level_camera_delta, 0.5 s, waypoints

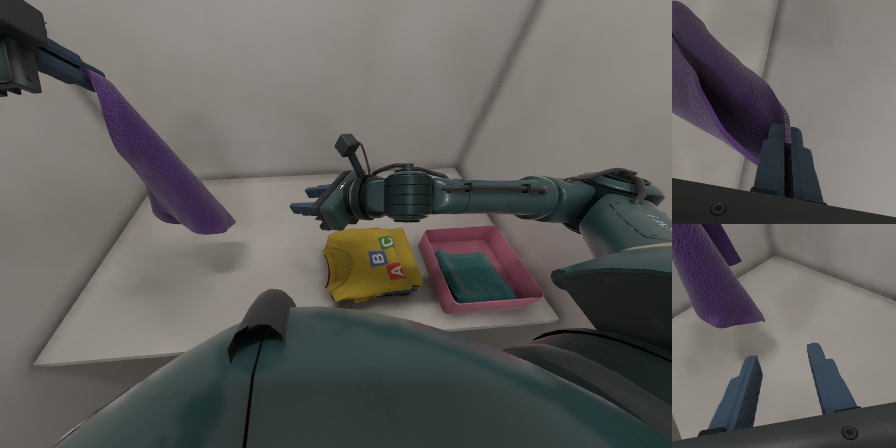R -62 307 319, -76 47 45, 50 0 86, 40. L -326 103 339, 1 70 71, -9 -71 70, 3. Base. Head -14 50. Camera 1334, 0 77 64, 100 0 0

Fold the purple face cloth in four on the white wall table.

L500500500500500500497 B500500500
